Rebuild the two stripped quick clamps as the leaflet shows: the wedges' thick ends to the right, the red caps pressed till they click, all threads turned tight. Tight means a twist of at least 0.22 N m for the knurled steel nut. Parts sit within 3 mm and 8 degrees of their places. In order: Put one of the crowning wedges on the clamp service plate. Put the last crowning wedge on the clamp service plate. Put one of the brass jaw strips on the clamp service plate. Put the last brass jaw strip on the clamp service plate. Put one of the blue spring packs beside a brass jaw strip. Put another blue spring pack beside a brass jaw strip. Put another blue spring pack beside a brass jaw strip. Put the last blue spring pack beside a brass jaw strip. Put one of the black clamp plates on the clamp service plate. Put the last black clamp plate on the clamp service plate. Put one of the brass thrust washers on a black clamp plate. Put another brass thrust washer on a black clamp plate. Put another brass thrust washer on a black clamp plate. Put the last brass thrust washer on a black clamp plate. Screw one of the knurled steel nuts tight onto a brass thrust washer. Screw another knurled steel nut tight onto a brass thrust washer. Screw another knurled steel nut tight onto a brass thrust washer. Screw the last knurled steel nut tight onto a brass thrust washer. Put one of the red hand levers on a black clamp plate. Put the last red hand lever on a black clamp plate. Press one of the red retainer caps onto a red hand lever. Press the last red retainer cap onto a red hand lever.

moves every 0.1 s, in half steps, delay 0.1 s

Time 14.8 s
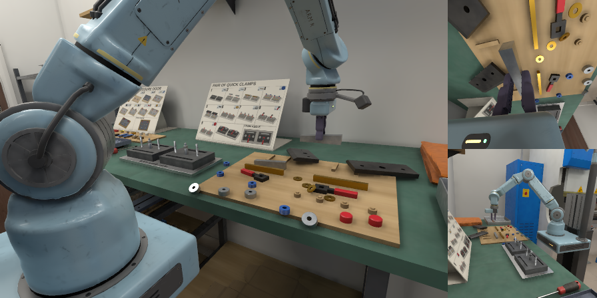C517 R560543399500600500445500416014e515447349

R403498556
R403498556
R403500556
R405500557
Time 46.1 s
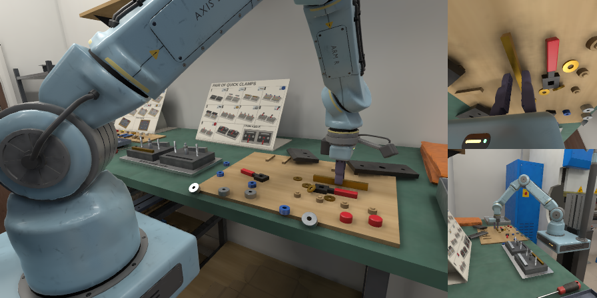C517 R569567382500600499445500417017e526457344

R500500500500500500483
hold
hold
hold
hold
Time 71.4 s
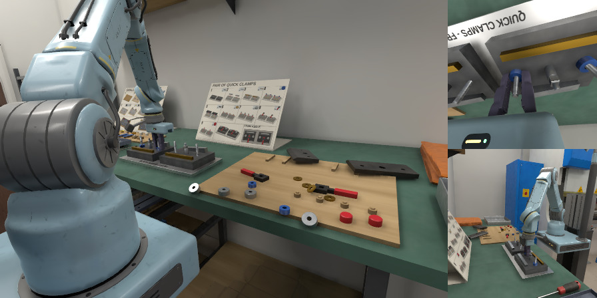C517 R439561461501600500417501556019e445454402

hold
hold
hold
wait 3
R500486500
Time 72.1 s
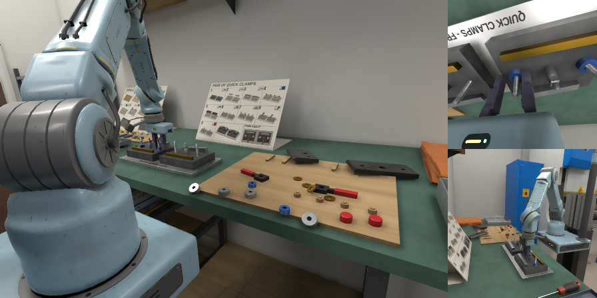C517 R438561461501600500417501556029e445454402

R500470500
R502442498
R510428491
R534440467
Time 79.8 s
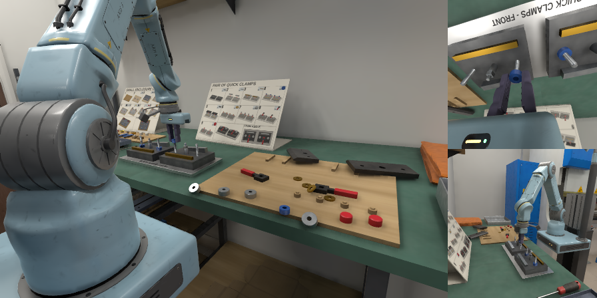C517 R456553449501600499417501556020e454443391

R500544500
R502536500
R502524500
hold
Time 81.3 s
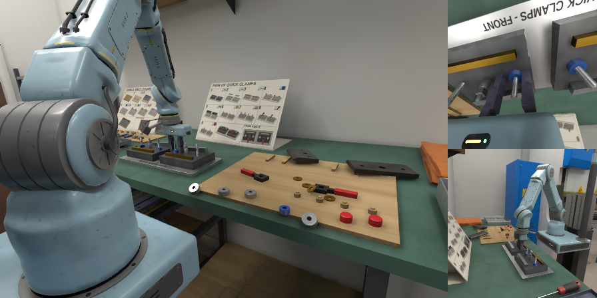C517 R456562449501600499417501556029e454448396

R500486500
R498468500
R500440498
R508424491
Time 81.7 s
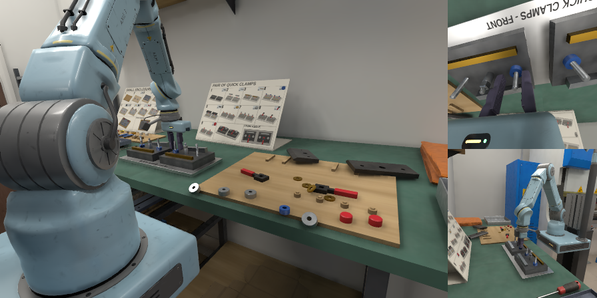C517 R456557449501600499417501556029e454446395

R529438462
R550466435
R562484423
R565496420
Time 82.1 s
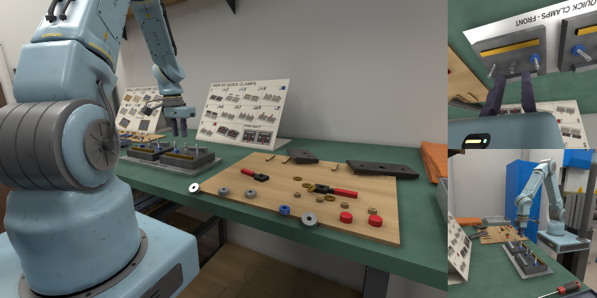C517 R464545439501600499417501556029e456437383

R563500419500498500500
R565500416
R565500416
R565500420
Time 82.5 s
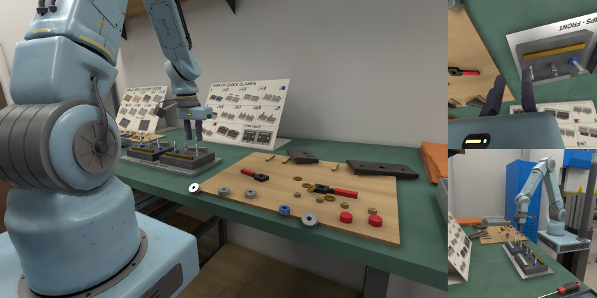C517 R477545421501600500417501555029e463431372

R565500420
R567500416
R565500416
R565500416
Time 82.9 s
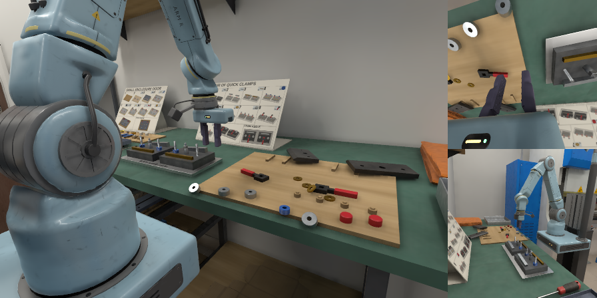C517 R492545403500600500417500555029e468428363

R565500420
R565500418500500500500
R565500418
R565500416
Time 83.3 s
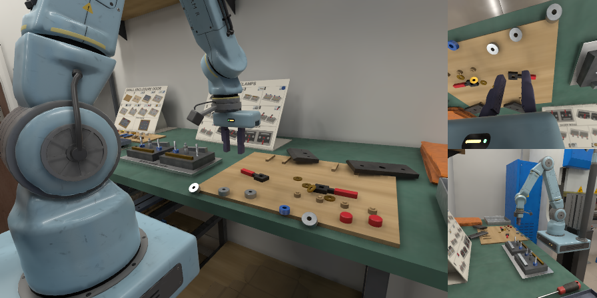C517 R505545385500600500417500555029e474426353

R565500418
R565502418
R562516421
R557532429
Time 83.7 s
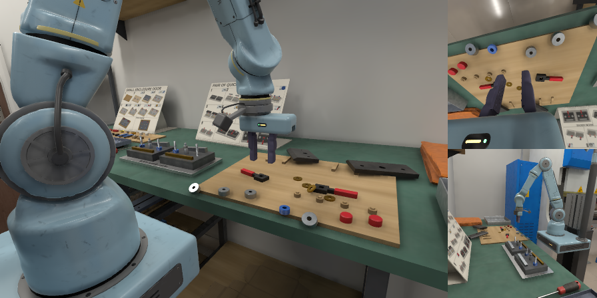C517 R519546367500600500417500555029e480426346

R541556448
R523574470
R508568489
R502546498
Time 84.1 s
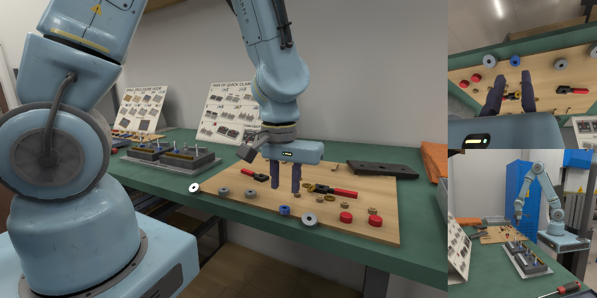C517 R527559358499600500417499555029e494432345

R498522500
hold
R500500500
hold
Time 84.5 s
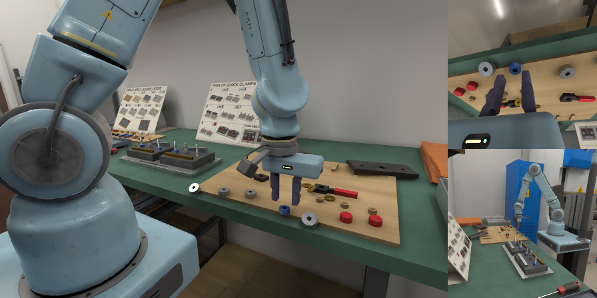C517 R527563358500600500417500555029e500435347

R500500500500498500500
hold
R500506500
R502516500
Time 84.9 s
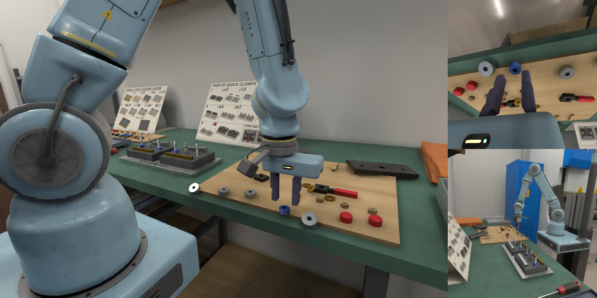C517 R527563358500600500416500554029e500435347

R502524498
R500526498
R500520500
hold
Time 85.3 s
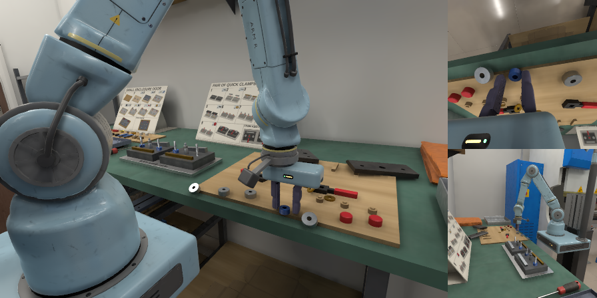C517 R527568358500600500416500554029e504438349

R502500498
R502500498498500500486
hold
R500500502500500500500
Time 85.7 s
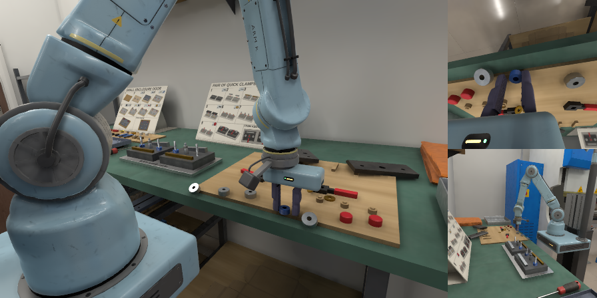C517 R527569357500600499416500554022e505439349

hold
hold
R500500500500500500493
R500500500500500500504
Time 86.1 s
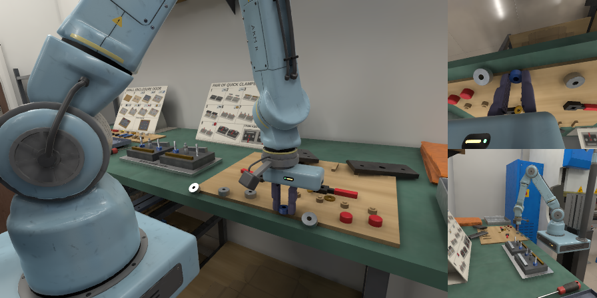C517 R527568358500600500416500554019e505439349

hold
R500500500
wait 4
R500482500
R500460500
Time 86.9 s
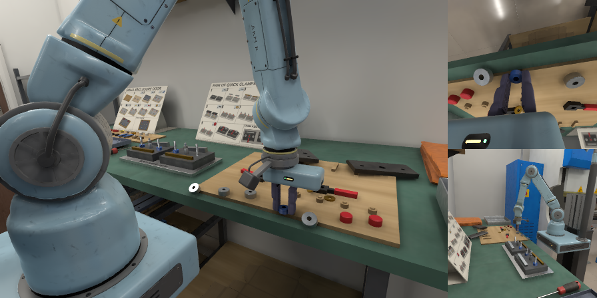C517 R527568358500600500416500554019e505439349

R497434504
R492416511
R478414531
R465428553
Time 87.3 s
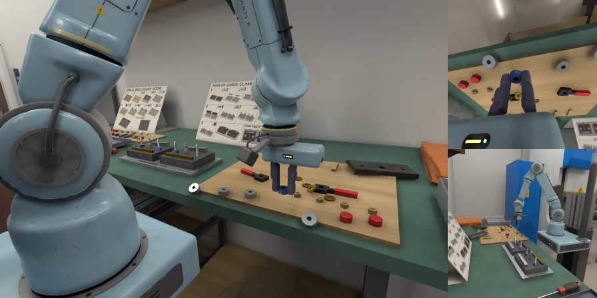C517 R527555358500600500416500554019e493431345

R453456575
R443480586
R442494589
R442496591
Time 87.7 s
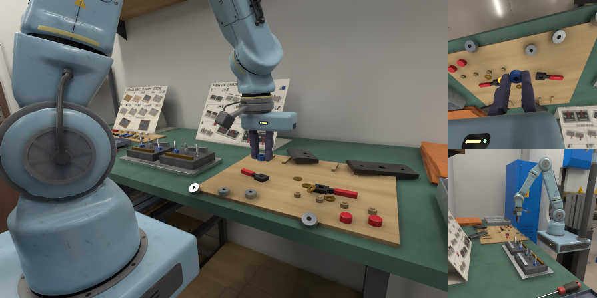C517 R517545373500600499416501555019e479426347

R442498589
R442498588
R440498589502502500500
R440498591
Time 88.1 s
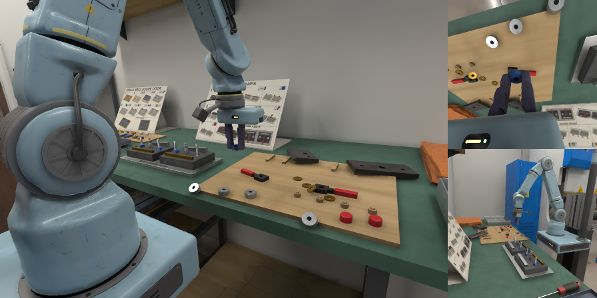C517 R505544393501600499416501555019e474427356

R442496589
R442496589
R440498589
R442498589
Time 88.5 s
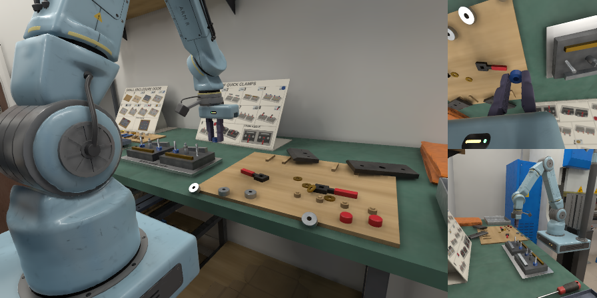C517 R492543412501600500417501555019e469429365

R445498586
R448500576
R462506556500500500500
R478512535
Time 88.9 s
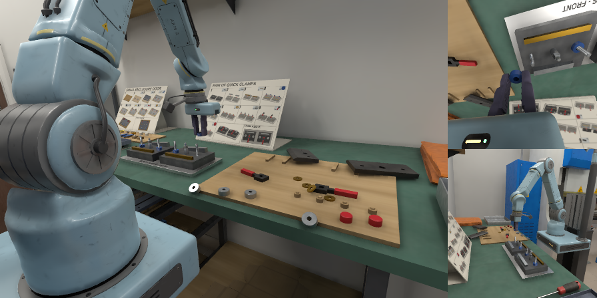C517 R480543431501600499417501555019e464433376

R491508515
R497502504
hold
hold
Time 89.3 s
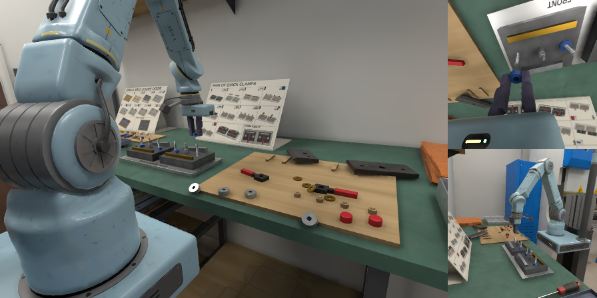C517 R477545435501600499417501555019e463435379

R500514498
R500528498500500502500
R502532498
R502526498
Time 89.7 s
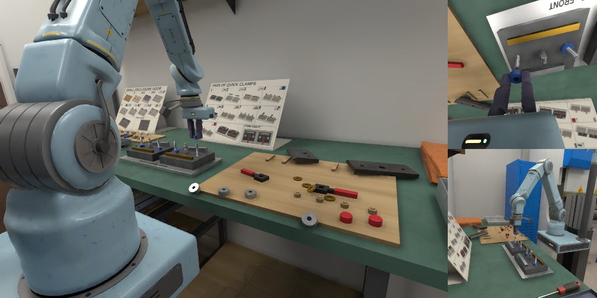C517 R477548435500600499417501555019e464437381

R500524500
R500528500
R500538500
R500544500
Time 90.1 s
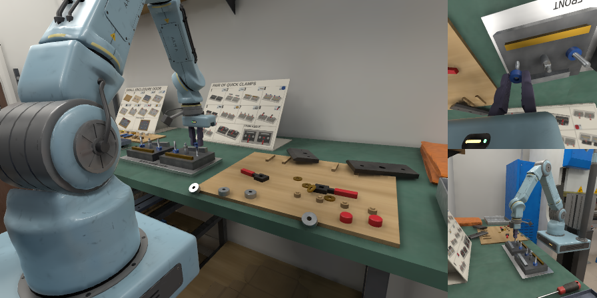C517 R477554435500600499417500555019e465439384

R500538500
R500526498
hold
R502504500
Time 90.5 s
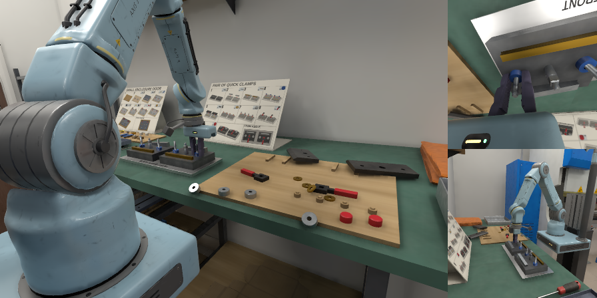C517 R477561435500600499417500555019e466443389

hold
hold
R500500500
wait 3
R500500500500500500510
hold
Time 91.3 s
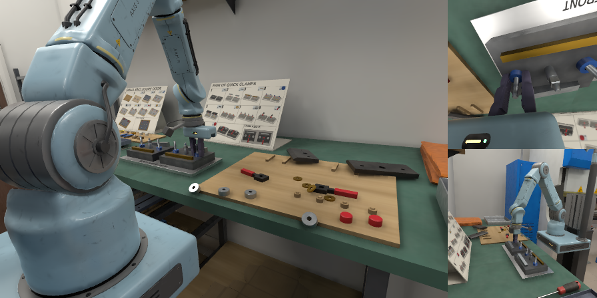C517 R477561435500600499417500555019e466443389

hold
hold
hold
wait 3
R500486502
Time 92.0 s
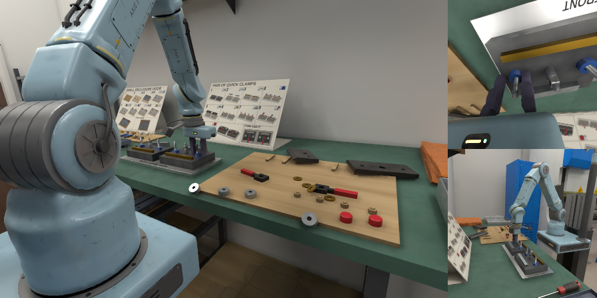C517 R477561435500600499417500555029e466443389

R500466502
R504438501
R516422501498500500518
R550436503489492502500
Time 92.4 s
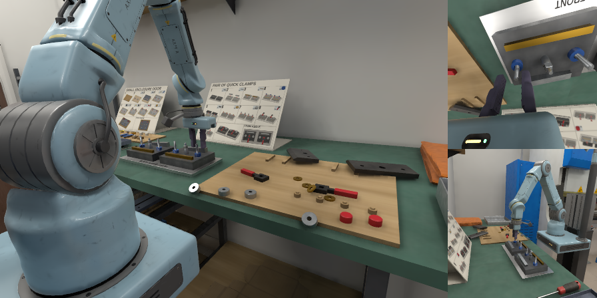C517 R477552435500600499417500555029e465440385

R584464506481484507500
R606490508476480508500
R610498507477480506500
R610500507477480506500
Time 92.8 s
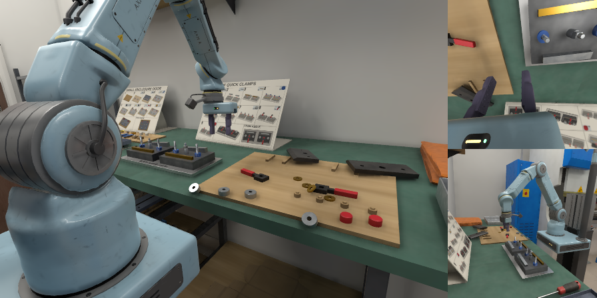C517 R496544436497599485411504545047e473441384

R610500509477482506500
R610502507479482506500
R610500507479480506500
R610500507477480506500
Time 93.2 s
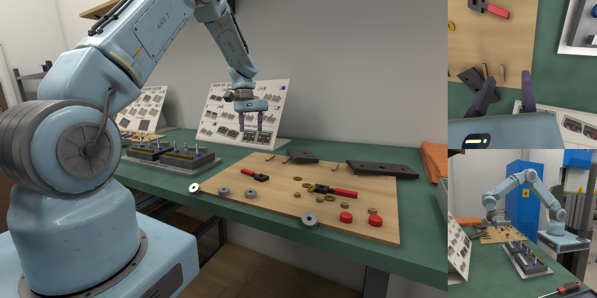C517 R520544438495595468405506531047e486453391

R608500506477482506500
R600506507479482506500
R588508507481482505500
R576524507483484503500
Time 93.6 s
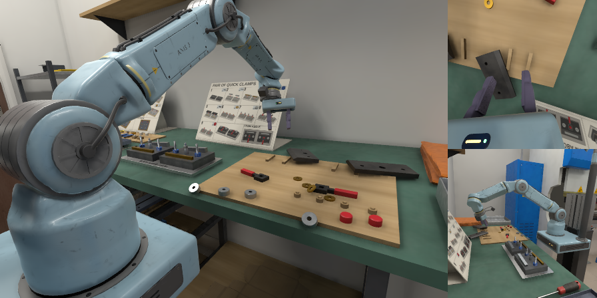C517 R542545439496588453402505517047e498471400

R562554505487490502500
R540568503494494501500
R518562501
R504538501
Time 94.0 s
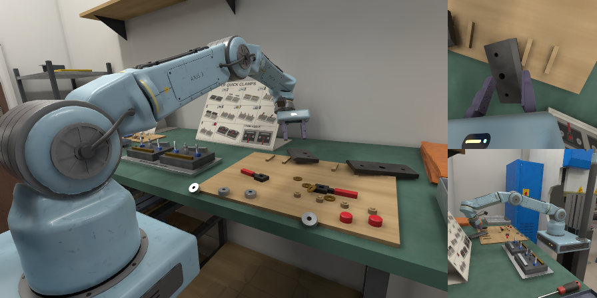C517 R554556440498584446401504510047e505492405

R500518500500500500500
hold
hold
hold
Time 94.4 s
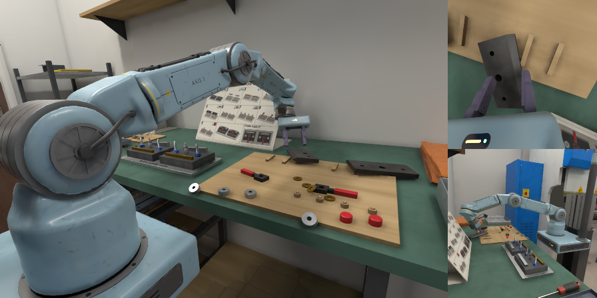C517 R554559440498584446401504510047e506495406

R504510501498502498500
R508522499
R508526499
R504522499500500498500
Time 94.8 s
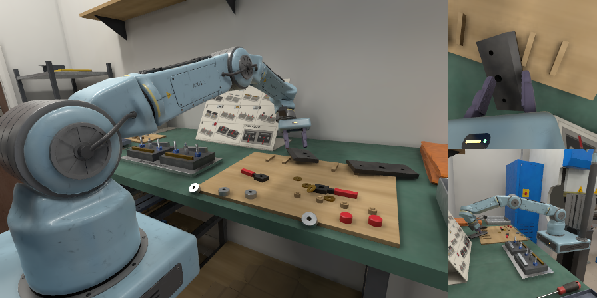C517 R555562440498584445401505511047e506497406

R500518500
R498516500
hold
R502502500
